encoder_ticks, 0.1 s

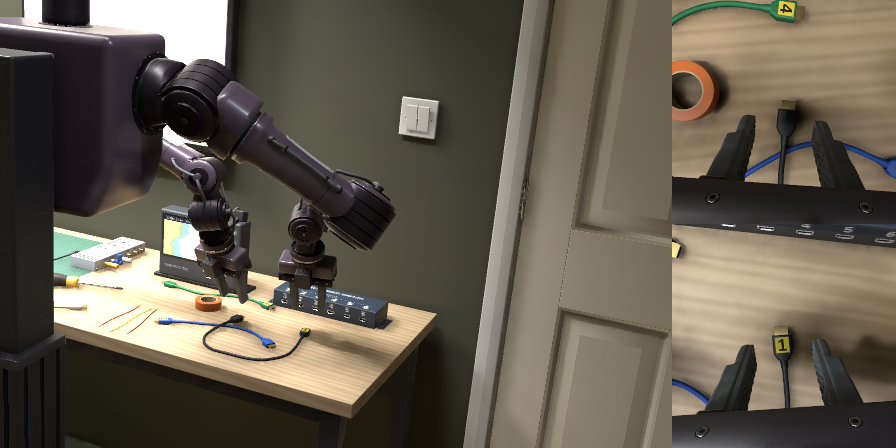R joints 27 54 -45 98 -58 -38 96, 499 -271 820, 34 5 -94, 13 -99 0, 44. L joints 78 -4 -115 77 -53 -28 152, 480 -108 819, 39 -11 -91, -27 -96 0, 44. Torso joints 782. Base. Camera -1075 -833 1466, 92 30 -27, 33 -94 8
2353,2665,1533,3163,1393,1621,3137,44,2930,2002,743,2919,1446,1725,3782,44,782,0,0,2048

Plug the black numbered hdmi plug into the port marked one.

2344,2663,1526,3154,1416,1621,3121,44,2905,1998,747,2898,1453,1709,3755,44,782,0,0,2048
